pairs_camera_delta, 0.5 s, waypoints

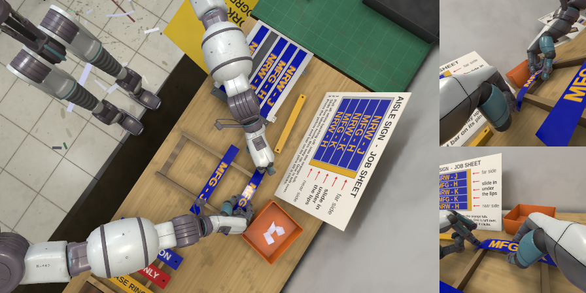R 80 192 1005, 36 -44 82, 86 51 -9, 5, tips 21 39 154, 24 76 155, 9 54 90. L 149 79 1013, 22 51 83, -39 -73 55, 0, tips 30 -54 100, 26 -59 154, 8 -54 93. Base. Camera 1041, 0 -8 -100

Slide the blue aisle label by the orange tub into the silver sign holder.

R: position x=+0 y=-1 z=-13 grip=-1 thumb thumb_x=-1 thumb_y=+1 thumb_z=-1 index index_x=+0 index_y=+0 index_z=+0 middle middle_x=+0 middle_y=+0 middle_z=+0 | L: position x=+9 y=-18 z=-32 thumb thumb_x=+0 thumb_y=-1 thumb_z=+0 index index_x=+0 index_y=+0 index_z=+1 | base forward=+0 left=+0 turn_left=+0.0
